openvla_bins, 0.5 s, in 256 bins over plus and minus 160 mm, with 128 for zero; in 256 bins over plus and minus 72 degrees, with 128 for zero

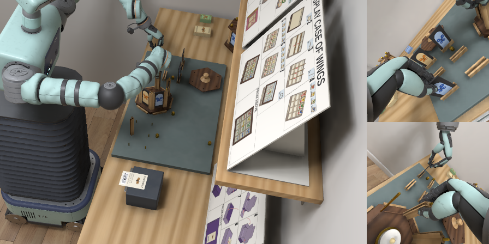R -106 -198 1824, -12 64 76, 14 -75 65, 5, tips 12 29 105, 20 45 106, 5 49 105. L -126 -332 1959, -8 64 76, -99 -17 4, 0, tips 13 -31 105, 21 -44 106, 5 -44 106. Base. Camera 2199, 9 -65 -76

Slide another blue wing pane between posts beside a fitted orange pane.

128 130 131 128 128 128 2 128 128 128 128 128 128 128 128 128 128 128 128 128 128 128 1 129 129 127 127 126 127 128 127 128 128 128 128
